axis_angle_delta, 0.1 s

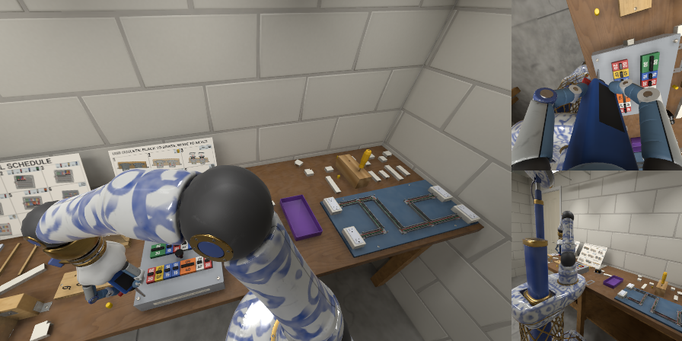R 276 404 1090, -2 -1 -100, 72 -70 -1, 37, tips 0 -23 144, 24 15 145, -27 11 146. Base. Camera 21 132 1624, 72 -18 -67, -25 -97 0

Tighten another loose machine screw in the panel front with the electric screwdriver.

position: 0.0 1.5 0.1; rotation: 0.80 -0.26 -0.55 0.7; gripper: 2.3; thumb: 0.0 2.4 -1.4; index: -3.5 -1.9 -2.3; middle: 3.7 -1.8 -2.4
